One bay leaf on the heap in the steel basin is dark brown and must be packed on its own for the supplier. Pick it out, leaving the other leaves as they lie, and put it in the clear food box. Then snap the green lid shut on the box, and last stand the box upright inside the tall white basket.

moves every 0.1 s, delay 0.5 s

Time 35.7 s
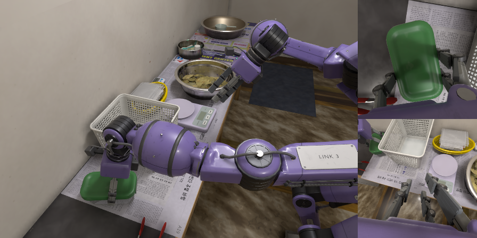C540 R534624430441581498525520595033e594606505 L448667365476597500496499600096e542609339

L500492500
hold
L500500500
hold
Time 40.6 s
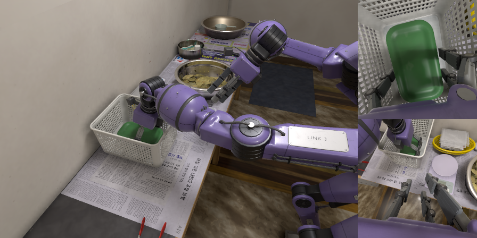C540 R534624430441581498525520595032e594606505 L465666420478597510534498594112e545609361

L501469500501500503500
L502464499501499503500
L503458498500499503500
L506455498500500503500
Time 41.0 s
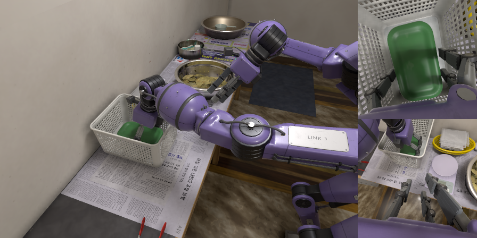C540 R534624430441581498525520595032e594606505 L465664421477597510534498594112e544608361

L512457496501500503500e497479481
L518459493501500503500e498483474
L524465491501500503500e498487472
L526471491501500503500e499491473
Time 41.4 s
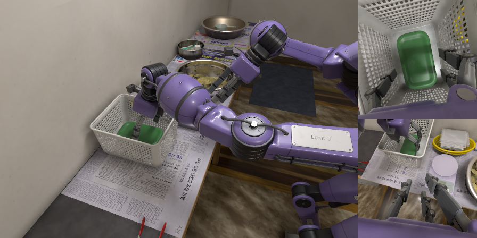C540 R534624430441581498525520595032e594606505 L466651420473596511533499594112e543603356

L523479492
L516487495500500501500
L509494497
L504498499
